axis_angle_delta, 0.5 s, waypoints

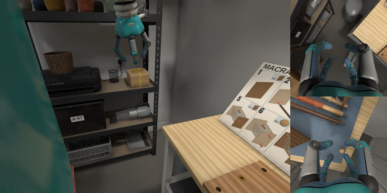R 404 -474 186, 30 -12 -95, -61 -79 -9, 43, tips 0 -29 123, 28 0 123, 0 28 123, -28 0 123. L 376 496 305, 25 19 -95, 90 -41 15, 48, tips 0 30 123, 31 0 123, 0 -31 123, -30 0 123. Base. Head 55 26. Camera 128 76 395, 51 74 -44, 82 -57 0

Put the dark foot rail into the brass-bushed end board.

right position: 0.0 -0.1 -0.1; rotation: 0.55 -0.82 0.13 0.1; gripper: 4.3; index: 0.0 0.0 0.0; middle: 0.0 0.0 0.0; ring: 0.0 0.0 0.0
left position: 0.2 -0.1 0.0; rotation: 0.84 0.42 0.34 0.1; gripper: 4.8; thumb: 0.0 0.0 -0.1; index: 0.1 0.0 0.1; middle: 0.0 0.1 -0.1; ring: 0.0 0.0 0.0
base: -0.1 -0.3 4.7
